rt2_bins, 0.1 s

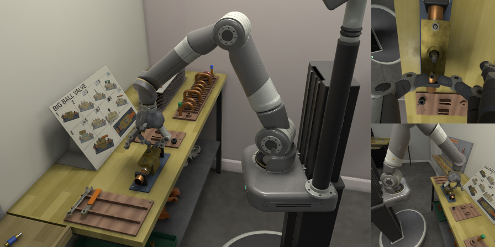R 519 -173 88, 1 0 -100, 97 -25 1, 15, tips 0 -21 158, 30 106 171, 0 18 160, -30 106 171. Base. Camera 306 1044 932, 5 -85 -52, -100 -3 -4

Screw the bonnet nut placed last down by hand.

0 128 128 133 128 128 128 227 128 128 128 128 133 124 128 128 128 128 132 125 128 128 128
